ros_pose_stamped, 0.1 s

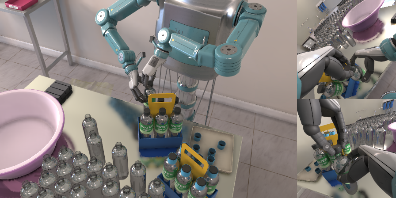R 361 -57 151, -11 81 -57, 99 13 -1, 51, tips 15 13 124, 21 79 125, 4 80 125. L 359 -56 230, -9 -5 -100, -99 9 8, 20, tips 15 -29 124, 21 -63 125, 4 -65 125. Base. Camera 1123 385 1003, -61 -36 -71, -52 85 2
right_pose: {position: {x: 0.3613, y: -0.0570, z: 0.1513}, orientation: {x: -0.587, y: -0.665, z: -0.304, w: 0.348}}
right_gripper: {position: 0.0513}
right_thumb: {thumb_x: 0.0153, thumb_y: 0.0132, thumb_z: 0.1243}
right_index: {index_x: 0.0213, index_y: 0.0792, index_z: 0.1252}
right_middle: {middle_x: 0.0037, middle_y: 0.0798, middle_z: 0.1251}
left_pose: {position: {x: 0.3595, y: -0.0562, z: 0.2303}, orientation: {x: 0.674, y: -0.737, z: -0.011, w: 0.047}}
left_gripper: {position: 0.0198}
left_thumb: {thumb_x: 0.0154, thumb_y: -0.0290, thumb_z: 0.1242}
left_index: {index_x: 0.0212, index_y: -0.0629, index_z: 0.1254}
left_middle: {middle_x: 0.0036, middle_y: -0.0647, middle_z: 0.1249}
base: {forward: 0.0000, left: 0.0000, turn_left: 0.000}

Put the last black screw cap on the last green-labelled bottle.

right_pose: {position: {x: 0.3613, y: -0.0578, z: 0.1513}, orientation: {x: -0.587, y: -0.665, z: -0.303, w: 0.348}}
right_gripper: {position: 0.0366}
right_thumb: {thumb_x: 0.0160, thumb_y: 0.0363, thumb_z: 0.1202}
right_index: {index_x: 0.0210, index_y: 0.0635, index_z: 0.1222}
right_middle: {middle_x: 0.0039, middle_y: 0.0712, middle_z: 0.1233}
left_pose: {position: {x: 0.3595, y: -0.0558, z: 0.2262}, orientation: {x: 0.675, y: -0.738, z: -0.001, w: 0.001}}
left_gripper: {position: 0.0053}
left_thumb: {thumb_x: 0.0170, thumb_y: -0.0509, thumb_z: 0.1172}
left_index: {index_x: 0.0203, index_y: -0.0485, index_z: 0.1205}
left_middle: {middle_x: 0.0045, middle_y: -0.0561, middle_z: 0.1213}
base: {forward: -0.0001, left: 0.0001, turn_left: 0.000}
